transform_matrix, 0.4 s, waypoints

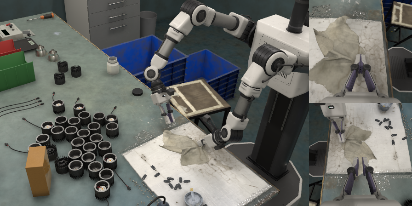R 627 -135 118, 0 63 -78, 100 0 0, 10. L 540 -11 31, 0 -67 -74, -100 0 0, 0. Camera 1404 721 1060, -50 -63 -59, -80 60 4
right matrix: -0.001 1.000 -0.004 0.627 0.780 0.003 0.626 -0.135 0.626 -0.003 -0.780 0.118; gripper: 0.010
left matrix: 0.000 -1.000 0.000 0.540 -0.742 0.000 -0.670 -0.011 0.670 0.000 -0.742 0.031; gripper: 0.000

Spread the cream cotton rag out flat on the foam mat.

right matrix: -0.001 1.000 -0.006 0.603 0.708 0.005 0.706 -0.112 0.706 -0.004 -0.708 0.060; gripper: 0.017
left matrix: -0.001 -1.000 -0.001 0.584 -0.743 0.001 -0.669 -0.031 0.669 0.000 -0.743 0.056
